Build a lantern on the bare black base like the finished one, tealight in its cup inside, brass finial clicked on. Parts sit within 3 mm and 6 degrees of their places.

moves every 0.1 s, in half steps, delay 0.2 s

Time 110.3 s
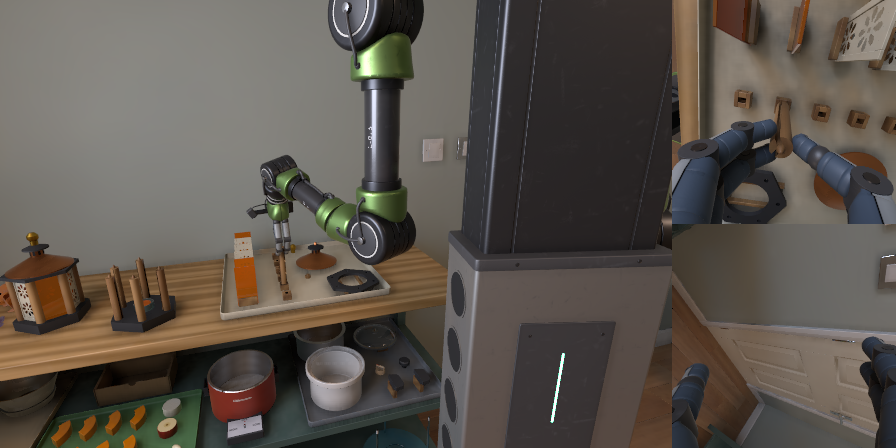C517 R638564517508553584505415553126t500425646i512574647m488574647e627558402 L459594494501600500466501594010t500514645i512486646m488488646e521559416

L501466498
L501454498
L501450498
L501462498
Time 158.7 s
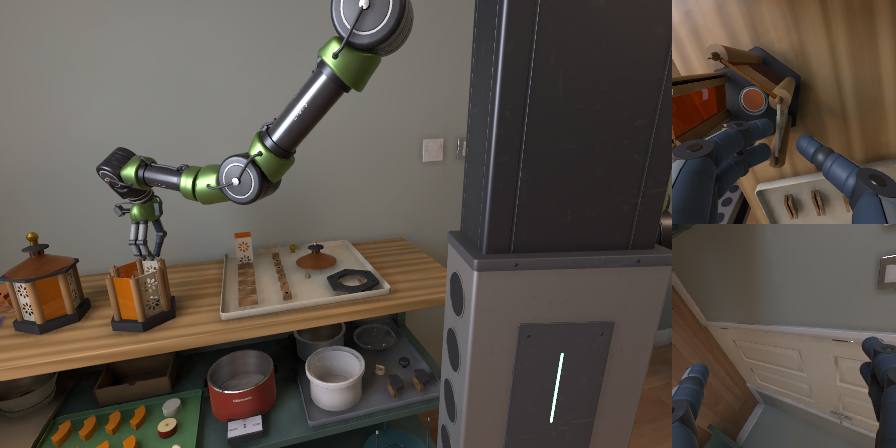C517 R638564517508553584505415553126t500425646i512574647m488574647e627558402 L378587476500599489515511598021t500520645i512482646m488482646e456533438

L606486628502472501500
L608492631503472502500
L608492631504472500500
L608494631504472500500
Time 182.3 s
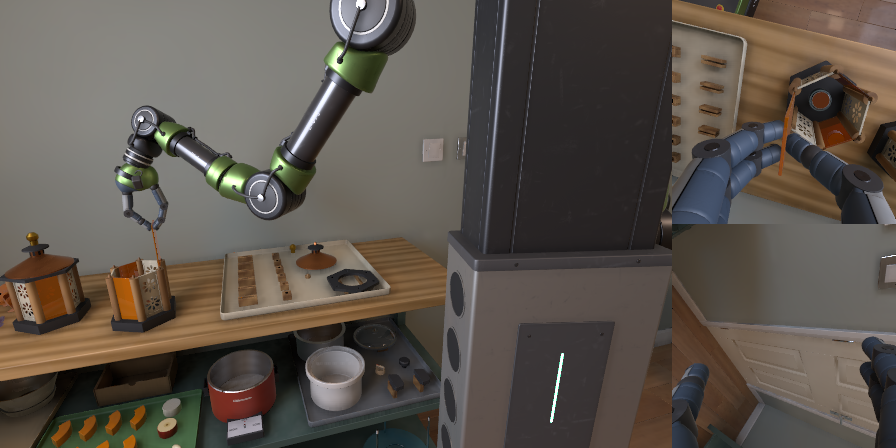C517 R638564517508553584505415553126t500425646i512574647m488574647e627558402 L386565465512599504408512462000t500509645i512493646m488493646e468542439

hold
hold
hold
L501510498
L501526498
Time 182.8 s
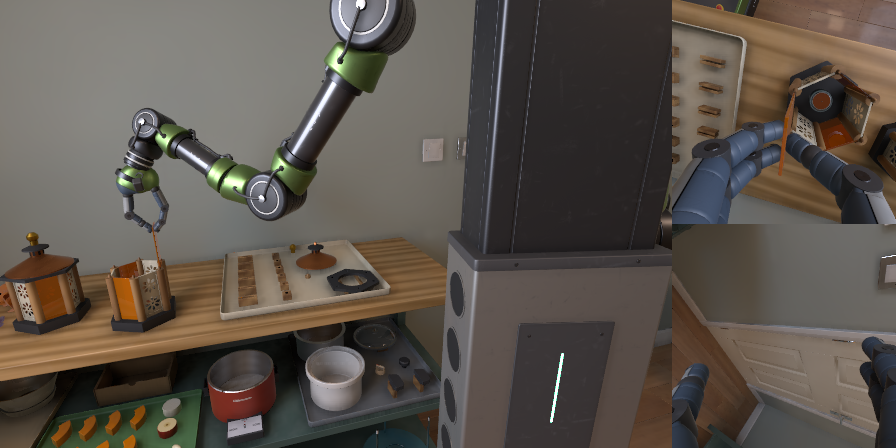C517 R638564517508553584505415553126t500425646i512574647m488574647e627558402 L386566465512599504408512462000t500509645i512493646m488493646e469543439

L501548498
L501564498
L501576498
L502582497
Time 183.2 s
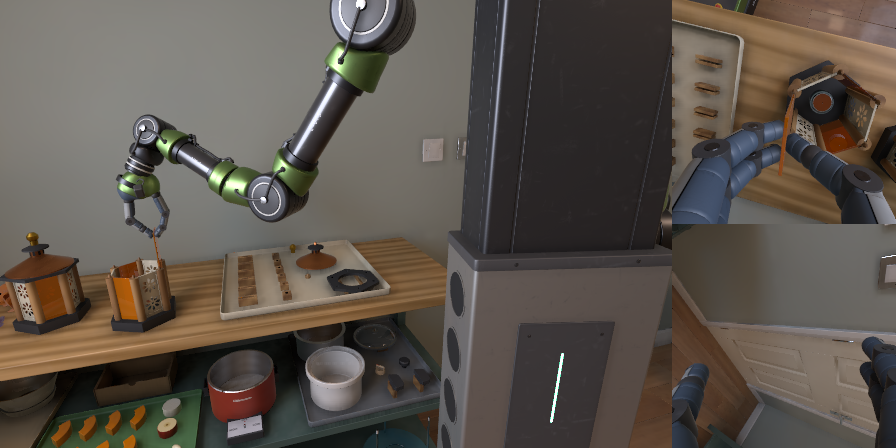C517 R638564517508553584505415553126t500425646i512574647m488574647e627558402 L386571465512599504408513462000t500509645i512493646m488493646e470543438

L504584498
L504580498t500495498i500505498m500504499
L504566498t500498499i500502499m500501499
L504552498t500501500i500499500m500499500
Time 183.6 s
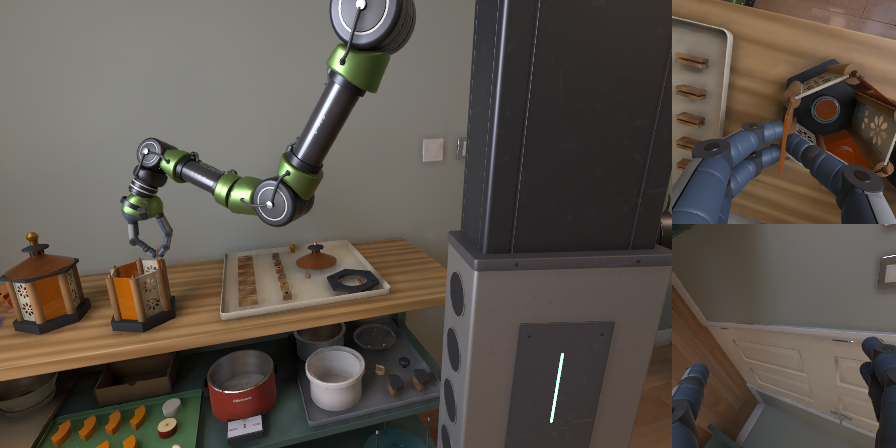C517 R638564517508553584505415553126t500425646i512574647m488574647e627558402 L386584465512599504409513462000t500509645i512493646m488493646e473545437

L502530497t500502500i500498500m500498500
L501514498t500503500i500497500m500497500
Lt500504500i500496500m500496500
Lt500506500i500493500m500494500
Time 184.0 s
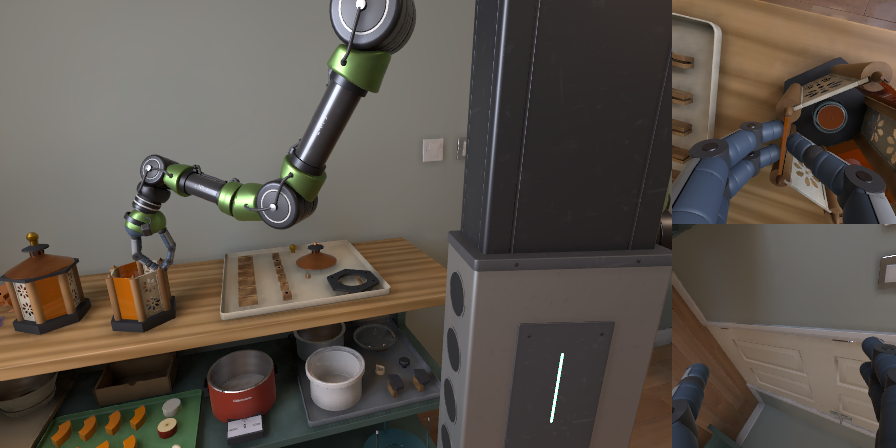C517 R638564517508553584505415553126t500425646i512574647m488574647e627558402 L386592465512599504409513462003t500511645i512491647m488491647e475547436

Lm500495500
Lm500496500
Lt500502500i500498500
L501488498
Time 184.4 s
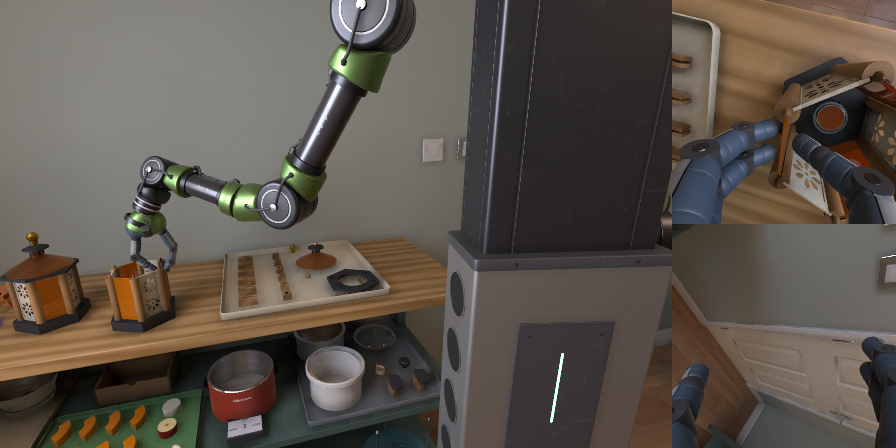C517 R638564517508553584505415553126t500425646i512574647m488574647e627558402 L386593465512599504408512462014t500516645i512485647m488485646e475547436

L502472497
L515454503500504500500
L537442512502514501500
L574450526501526503500t500509500i500491500m500491500
L612472541502540504500t500512500i500487500m500487500
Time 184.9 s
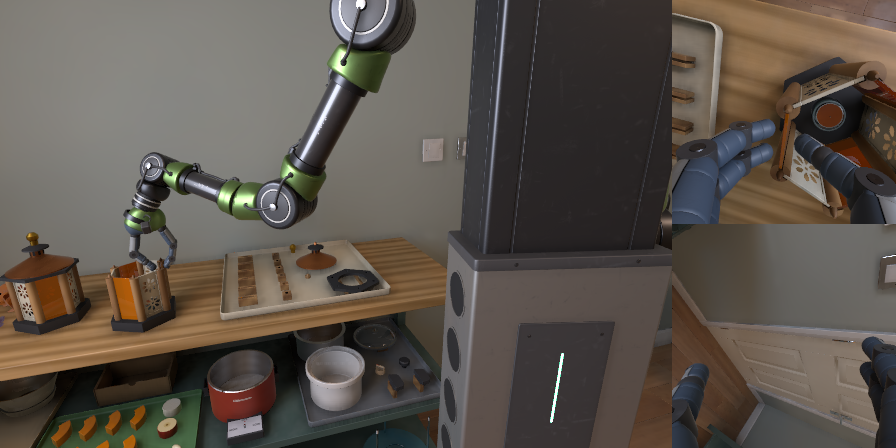C517 R638564517508553584505415553126t500425646i512574647m488574647e627558402 L386590465512599504408512462017t500518645i512484647m488484646e475547436

L638498551504550505500m500489500
L652520555504554505500
L656532557504556505500
L656538557504556505500
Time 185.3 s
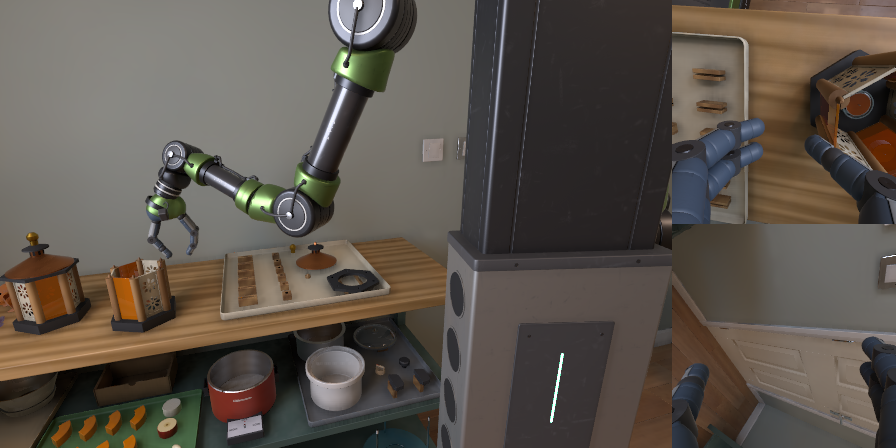C517 R638564517508553584505415553126t500425646i512574647m488574647e627558402 L400584471510599503403511479037t500528645i512473647m488473647e486552435

L656540557504556505500
L654542556504556505500
L654542556504556505500
L654542556504558505500
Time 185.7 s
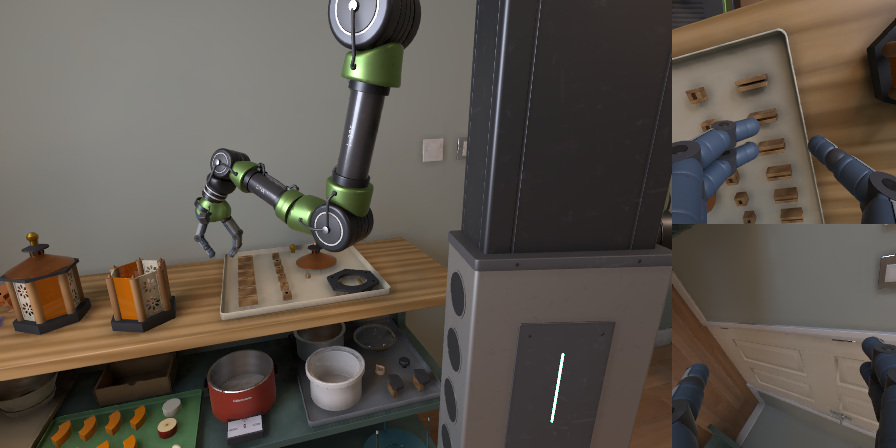C517 R638564517508553584505415553126t500425646i512574647m488574647e627558402 L425590480508600502401507510041t500530645i512471647m488471647e505558428

L656542557502558504500
L656542557502556504500
L656544557502556504500
L654544556503556502500
